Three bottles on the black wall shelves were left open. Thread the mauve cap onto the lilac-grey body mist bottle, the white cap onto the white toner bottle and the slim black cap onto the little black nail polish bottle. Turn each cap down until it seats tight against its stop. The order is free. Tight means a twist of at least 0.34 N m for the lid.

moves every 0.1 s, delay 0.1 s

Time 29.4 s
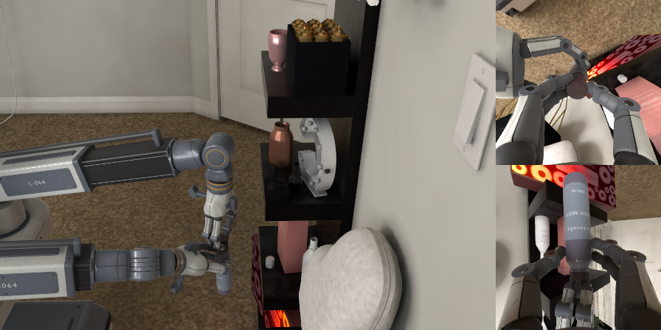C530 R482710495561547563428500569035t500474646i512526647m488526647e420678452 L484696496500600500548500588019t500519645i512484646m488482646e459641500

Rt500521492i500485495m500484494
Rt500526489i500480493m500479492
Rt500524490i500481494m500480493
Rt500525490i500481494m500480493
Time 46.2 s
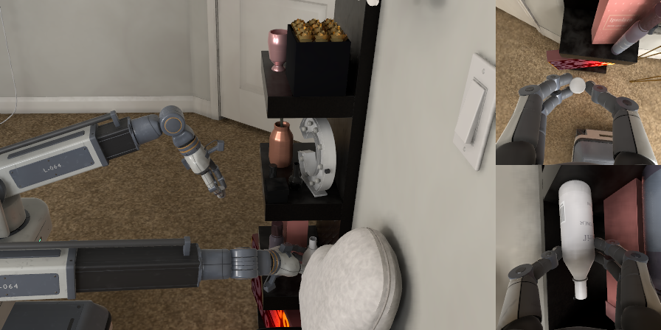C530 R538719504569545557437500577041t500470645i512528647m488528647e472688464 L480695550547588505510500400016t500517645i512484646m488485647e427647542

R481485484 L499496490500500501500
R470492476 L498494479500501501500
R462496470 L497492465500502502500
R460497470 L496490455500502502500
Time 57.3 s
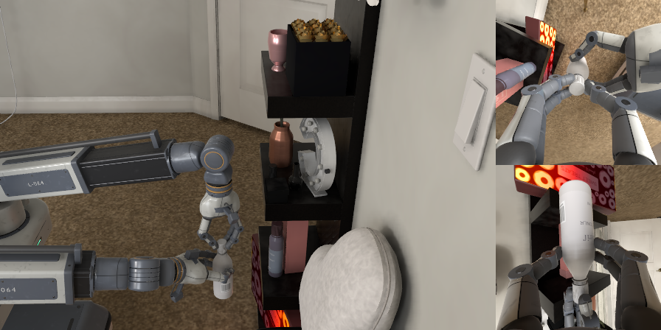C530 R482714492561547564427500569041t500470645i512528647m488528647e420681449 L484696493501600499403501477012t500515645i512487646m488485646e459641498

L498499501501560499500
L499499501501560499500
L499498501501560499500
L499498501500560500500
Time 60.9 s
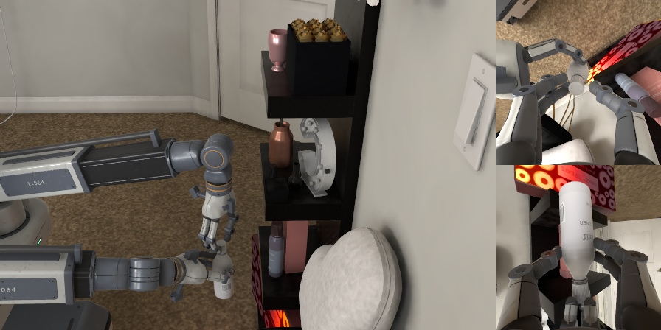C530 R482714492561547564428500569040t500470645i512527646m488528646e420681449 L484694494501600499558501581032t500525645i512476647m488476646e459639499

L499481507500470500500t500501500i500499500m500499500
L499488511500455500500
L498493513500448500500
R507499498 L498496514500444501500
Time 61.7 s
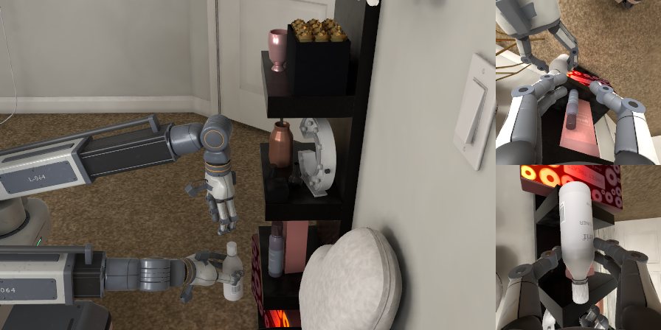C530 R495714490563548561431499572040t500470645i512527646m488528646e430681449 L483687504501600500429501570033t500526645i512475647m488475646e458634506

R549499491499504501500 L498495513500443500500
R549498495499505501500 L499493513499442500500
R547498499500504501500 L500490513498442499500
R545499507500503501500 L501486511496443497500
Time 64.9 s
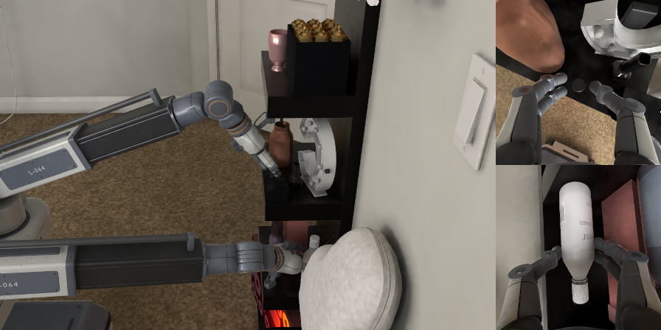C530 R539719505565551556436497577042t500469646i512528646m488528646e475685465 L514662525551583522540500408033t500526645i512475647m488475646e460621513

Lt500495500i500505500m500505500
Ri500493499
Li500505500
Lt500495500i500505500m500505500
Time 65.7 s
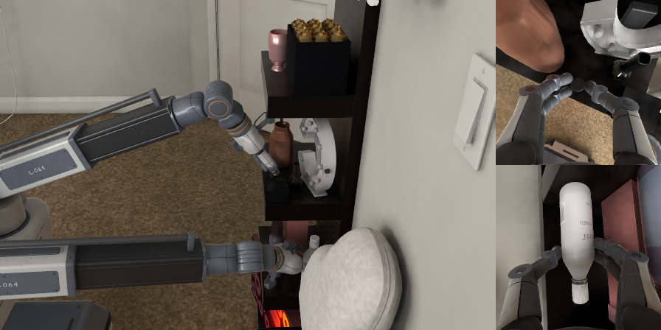C530 R539719505565551556436497577042t500469646i512528646m488528646e475685465 L514662525551583522540500408014t500516645i512485647m488485646e460620513

Lt500501500i500502500m500505500
Lt500501500i500500499m500502500
Lt500496498i500503498
Lt500491497i500505498m500502498
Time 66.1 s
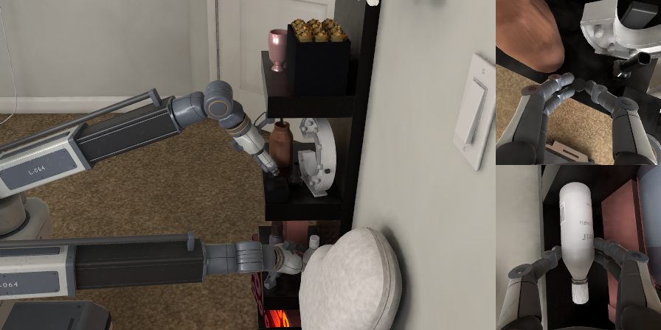C530 R539719505565551556436497577042t500469646i512528646m488528646e475685465 L514662525551583522540500408013t500517645i512486646m488487647e460620513

hold
Lt500493498m500503498
Lm500504499
Li500506499
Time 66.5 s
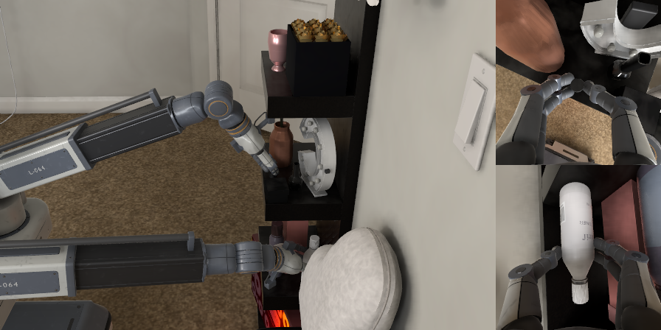C530 R539719505565551556436497577042t500469646i512528646m488528646e475685465 L514662525551583522540500408012t500515645i512485646m488486646e460620513

Li500506498
R500499500t500509498i500494499m500493499 Lm500505498
Rt500504499i500497499m500497499
Rt500499500i500501500m500501500 Li500506498
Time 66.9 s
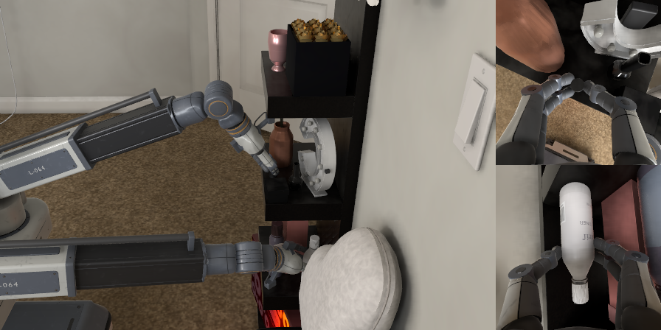C530 R539719505565551556436497577043t500469646i512529646m488529646e475685465 L514662525551583522540500408011t500515645i512486646m488487646e460620513

Rt500498500i500502500m500502500 Lt500493497
Rt500497500i500503500m500503500
Rt500496500i500504500m500504500
Ri500505500m500504500
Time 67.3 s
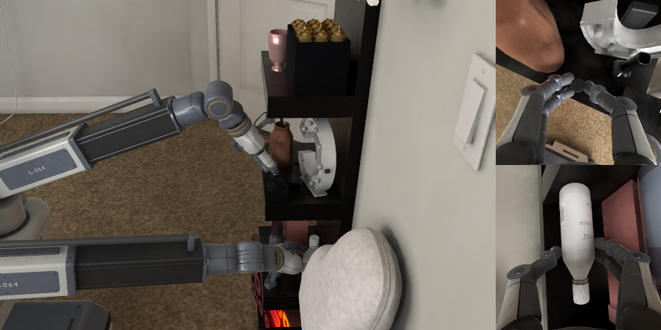C530 R539719505565551556436497577048t500466646i512531646m488532646e475685465 L514662525551583522540500408011t500515645i512486647m488487646e460620513

Li500507498
hold
R495494495t500497499i500504500m500504500 L499492500
R488489490 L497483499t500492497m500505498
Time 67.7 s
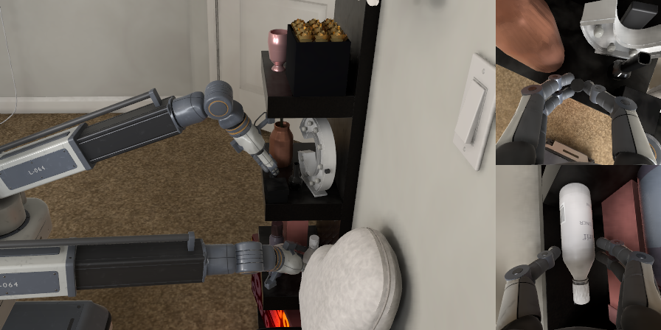C530 R539719504565551556436497577054t500463646i512535646m488535646e475685464 L514662525551583522540500408011t500515645i512486647m488487646e460620513

R479483483t500497500 L486475495
R474481479t500502500i500498500m500498500 L471474489
R467481472t500505500i500495500m500495500 L458480496500504500500
R461482468t500505500 L452489512500510499500
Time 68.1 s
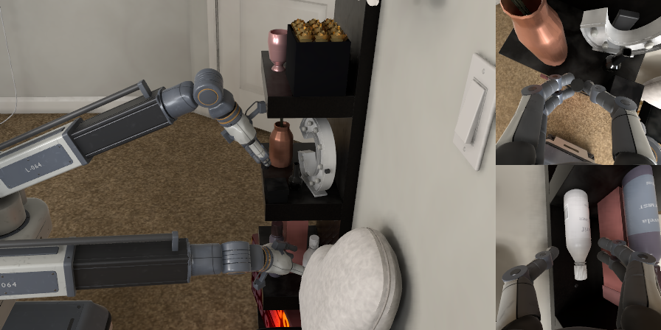C530 R527712494565551556436498577053t500464645i512535646m488534646e465679457 L502652523552583520537500407011t500515645i512486647m488487646e451613511

R456485464t500505500i500495500m500495500 L453498529500515499500
R455486463t500505500i500495500m500495500 L457505539500518500500
R455483464500501500500t500501500i500499500m500499500 L462507541500518500500
R456476468499501501500t500504500i500497500m500497500 L465507539500516500500
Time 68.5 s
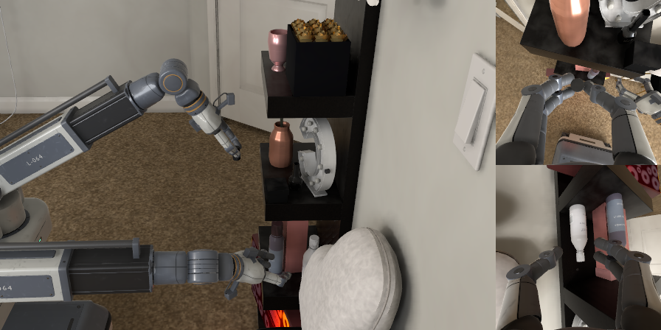C530 R512707481566551556436497577045t500468645i512531646m488530646e447675445 L487654536555583509516500401011t500515645i512486647m488487646e431616528

R462465481498502502500t500501500i500499500m500499500 L473505530500513500500
R472453496498504502500t500504500i500497500m500497500 L481503522500509500500
R482445511498505503500t500501500i500499500m500499500 L490501512501505500500
R489442519497506503500
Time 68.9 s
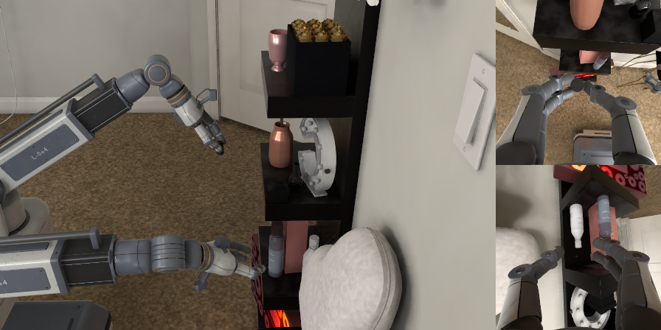C530 R499690478567554551440498580040t500471645i512529646m488529646e434660444 L479656545557582501503500400011t500515645i512486647m488487646e423618539

R494442523497506504500 L499499500
R495442524497506503500
R495442524497506503500
R494443524497506503500
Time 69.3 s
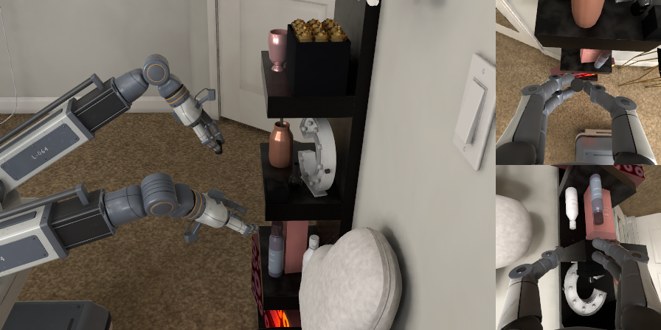C530 R497668487568559543447499585041t500471645i512529646m488529646e432639455 L479656545556583502502501400011t500515645i512486647m488487646e423618539

R496443525498506503500
R498444525498506503500
R510458526498505503500
R525477527498503502500
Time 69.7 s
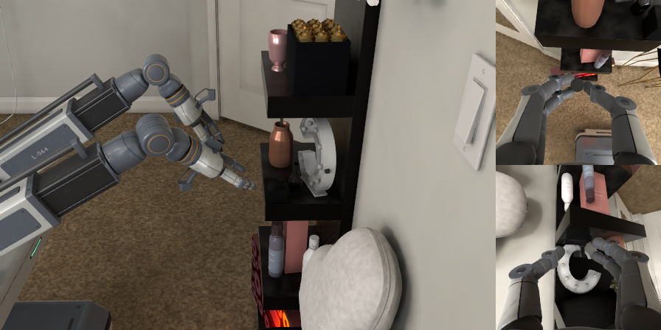C530 R498646498568564534455500589041t500471645i512529646m488529646e434619468 L479656545556583502502501400011t500515645i512486647m488487646e423618539

R536498525499502501500
R537510520
R531516515
R524519511
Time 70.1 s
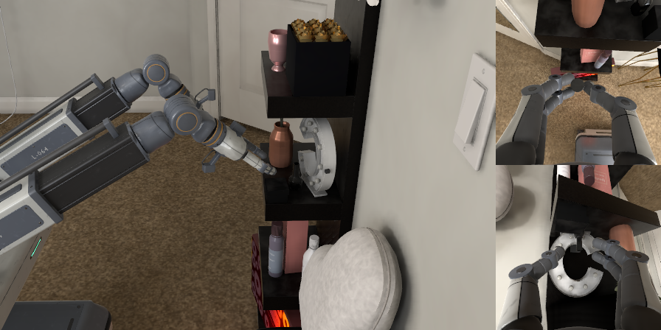C530 R511649505568565533456500590041t500471645i512529646m488529646e448619477 L479656545556583502503501400011t500515645i512486647m488487646e423618539

R517518508
R513516506
R507509504
R503503502
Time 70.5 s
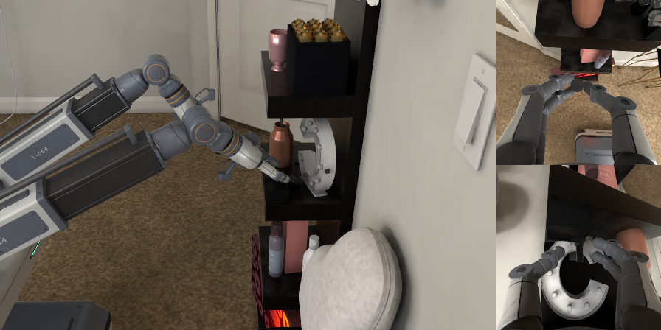C530 R517656508568565533456500590041t500471645i512529646m488529646e453625479 L479656545556583502503501400011t500515645i512486647m488487646e423618539

hold
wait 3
R506504503
R513510507500499500500
R517515510 L499499500
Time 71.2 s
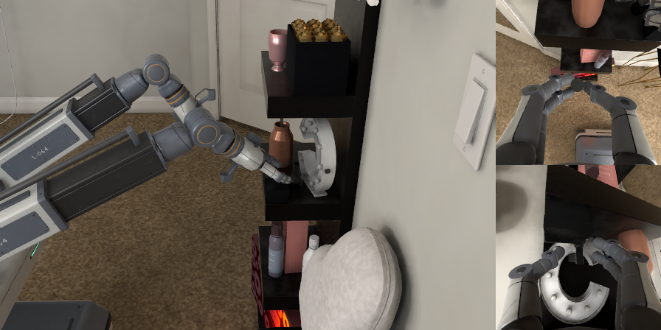C530 R520658510568565533456500590041t500471645i512529646m488529646e456627480 L479656545556583502503501400011t500515645i512486647m488487646e423618539

R517515509
R513511507
R509508505
R504502502
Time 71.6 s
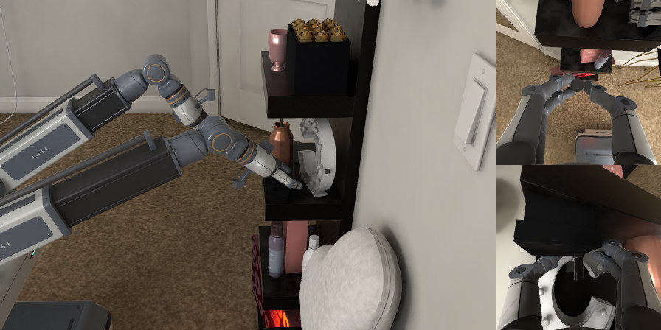C530 R525663513568565534455500589041t500471645i512529646m488529646e461631483 L479656545556583502502501400011t500515645i512486647m488487646e423618539

hold
hold
Rt500505500i500495500m500495500
R499499500 Li500508497m500505499
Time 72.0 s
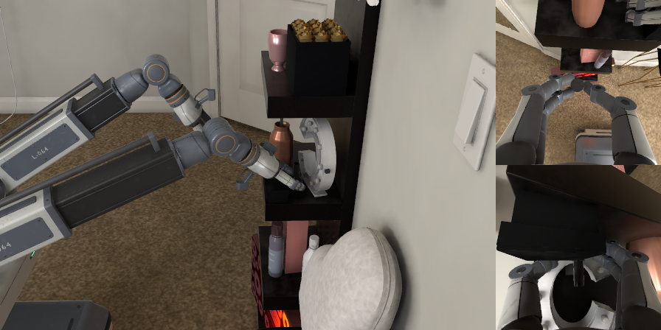C530 R526664513568565534455500589039t500471645i512528646m488528646e462631483 L479656545556583502502501400011t500515645i512486647m488487646e423618539

hold
Rt500505500i500495500m500495500
Rt500505500i500495500m500496500
Rm500495500
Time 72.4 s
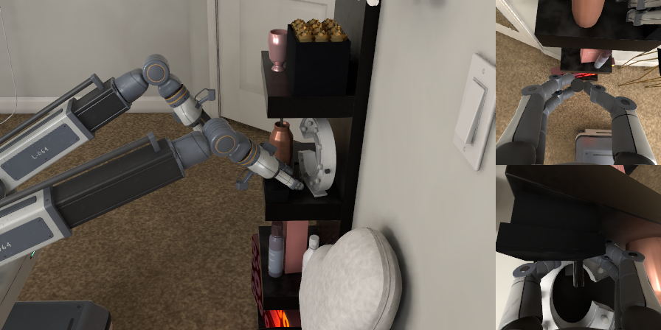C530 R526664513568565534455500589026t500478645i512522647m488521646e462631483 L479656545556583502502501400011t500515645i512486647m488487646e423618539

Rt500505500i500495500m500495500
Rt500499500i500501500
Rt500509497i500493498m500494498
Rt500519492i500486495m500487495
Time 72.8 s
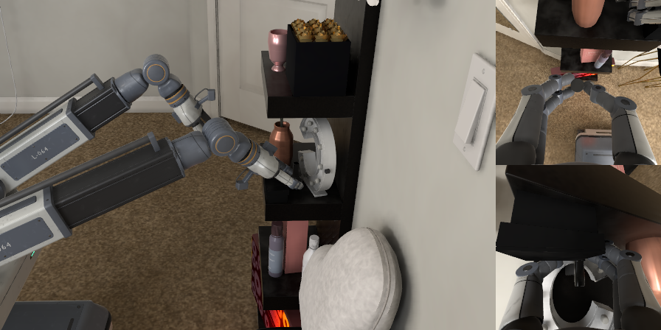C530 R526664513568565534455500589024t500479645i512520646m488519647e462631483 L479656545556583502502501400011t500515645i512486647m488487646e423618539

Rt500527487i500480492m500482492
Rt500522490i500484494m500484494
Rt500517493i500487496m500486495
hold
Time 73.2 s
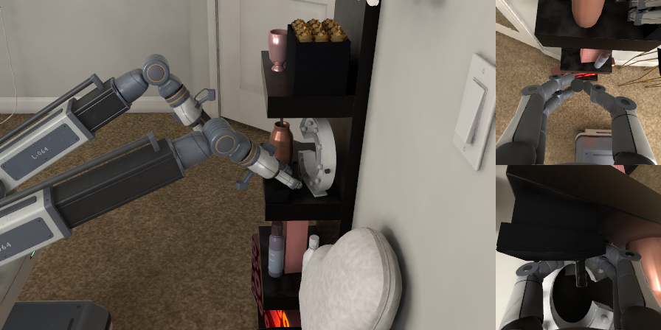C530 R526664513568565534455500589021t500481645i512520646m488520646e462631483 L479656545556583502502501400011t500515645i512486647m488487646e423618539

hold
R499490500
R499481500
R499473499
R496472498
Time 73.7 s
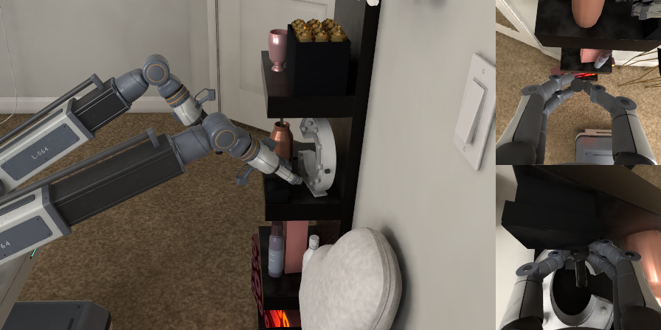C530 R526657513568565534455500589021t500481645i512520646m488520646e462626483 L479656545556583502502501400011t500515645i512486647m488487646e423618539

R484476492t500519492i500485494m500484494
R471482486t500521491i500483494m500482493
R460491480t500524489i500481493m500480492
R455496478
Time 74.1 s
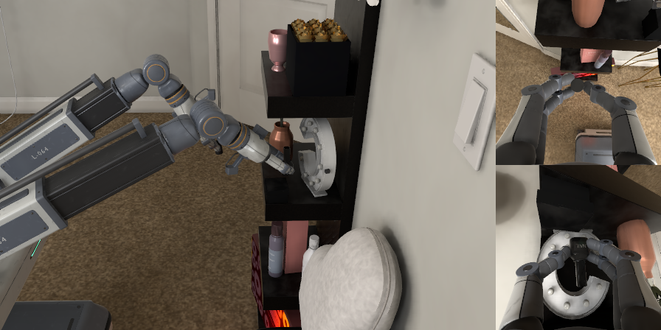C530 R514652507568565534455500589021t500481645i512519646m488519646e453621479 L479656545556583502502501400011t500515645i512486647m488487646e423618539

R453502478
R454506480500499500500 L499499498500502500500
R458516484500497500500 L499502491500508501500
R462526488500495501500 L499505482500515502500
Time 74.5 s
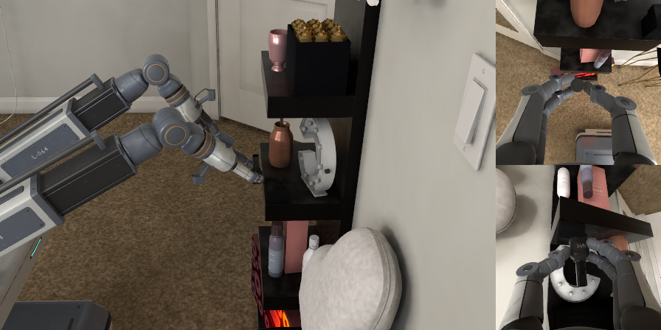C530 R498655500568565535454500589021t500481644i512519646m488519646e435625471 L479656544556583499498500400011t500515645i512486647m488487646e423619539

R470537495500493501500 L499508473501522502500
R477543500500491501500 L499510469501526503500
R483546504500491501500 L499511467501528503500
R485546504499491501500 L499511467501529503500
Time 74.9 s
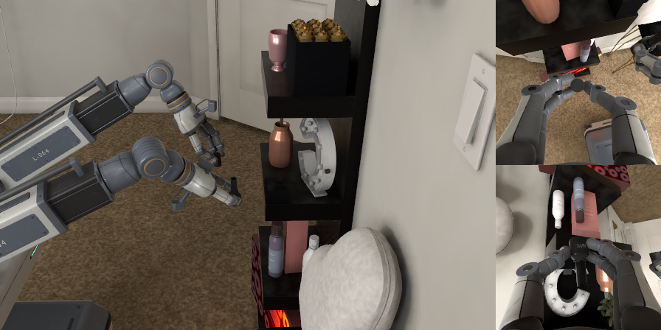C530 R487674500562565543443500582021t500481644i512519646m488519646e427639466 L479661530548585481461501408011t500515645i512486647m488487646e426621538

R486545505499491500500 L499510466501529503500
R487542504500492500500 L500510466501528503500
R489533503500493501500 L500513462500525503500
R492523502500495501500 L500515461500521502500
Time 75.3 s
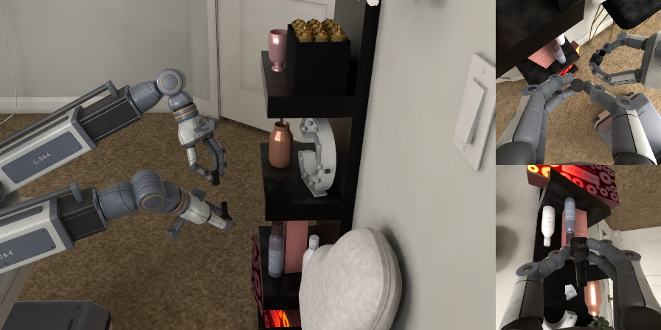C530 R483689501558566548436500576021t500481644i512519646m488519646e424653464 L478666518537587468433500426011t500515645i512486647m488487646e433623534

R496511502 L499513466500513502500
R498503501 L499510476500506501500
L499504487
hold
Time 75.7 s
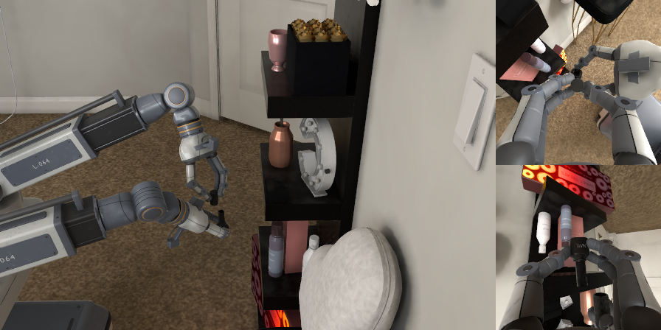C530 R482692502556566550434500575021t500481644i512519646m488519646e424655464 L478671507531588464425499434011t500515645i512486647m488487646e436627527

hold
hold
L504499500495503503500
L509499500491507506500m500506497
L513499500488510508500
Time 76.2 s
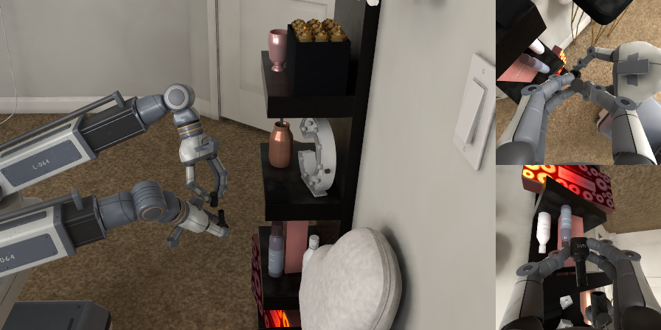C530 R482692502556566550434500575021t500481644i512519646m488519646e424655464 L479671507528587459423495436011t500515645i512486647m488487646e441627530

L513498500488511508500
L511501500489509507500
Rt500523490 L508503500491506505500
L504503499495503503500
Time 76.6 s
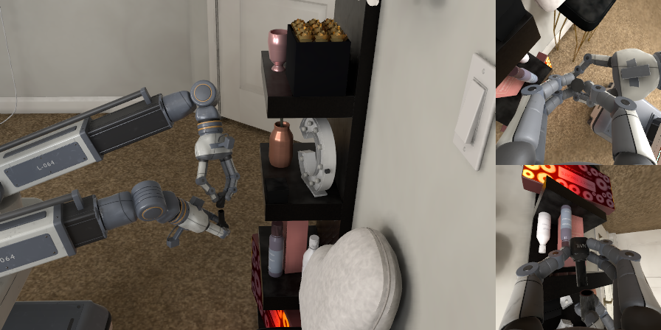C530 R482692502556566550434500575021t500481645i512519646m488519646e424655464 L484671506512581442417476450011t500515645i512486646m488487646e453630538

hold
hold
L499499500
hold
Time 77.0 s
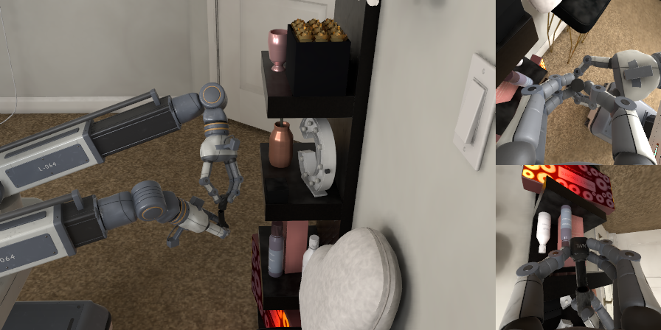C530 R482692502556566550434500575021t500481645i512519646m488519646e424655464 L485672506510580441416475451011t500515645i512486646m488487646e454631538

hold
hold
L499499499
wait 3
L500500500500501500500
L500502500
L500503499
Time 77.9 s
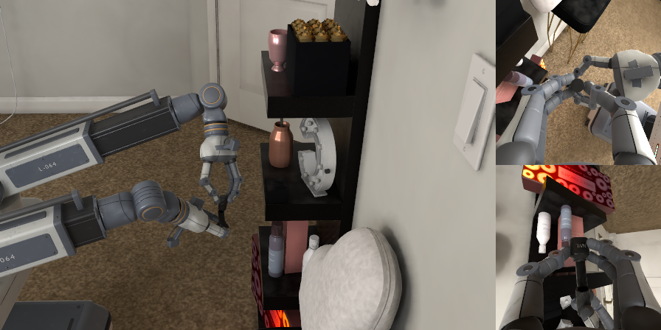C530 R482692502556566550434500575021t500481645i512519646m488519646e424655464 L485672506510580441416475452011t500515645i512486646m488487646e455631538

L498502498
Rm500479491 L497500498
L497499498
L496499497501500500500
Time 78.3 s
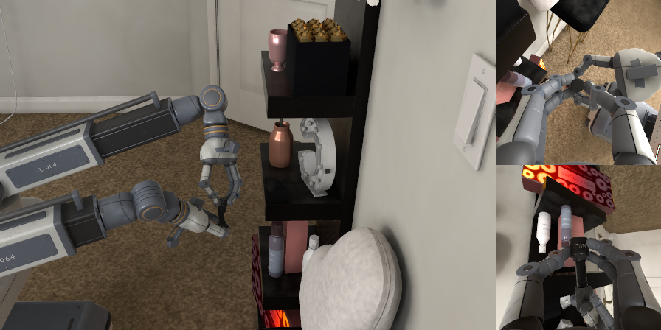C530 R482692502556566550434500575021t500481645i512519646m488519646e424655464 L484673505510580441416475452011t500515645i512486646m488487646e454632538

L496499496502500498500
L495498496504502495500
L495498497507504491500
L496498497508507489500
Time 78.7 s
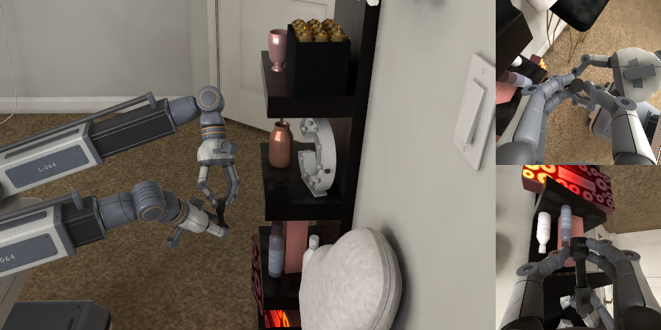C530 R482692502556566550434500575020t500481645i512518646m488519646e424655464 L483673504512582444414480452011t500515645i512486646m488487646e451631535

L496499497508511488500
L498499498507514489500
L498499498507516490500
L499499499506518493500
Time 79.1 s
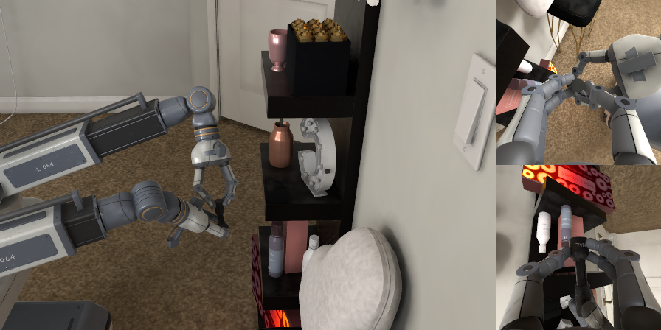C530 R482692502556566550434500575020t500481645i512518646m488519646e424655464 L482673504517585451406499465011t500515645i512486646m488487646e448630531

L500499499504519497500
L502500501501520499500
L503500502500520501500
L503501503499518502500m500505498
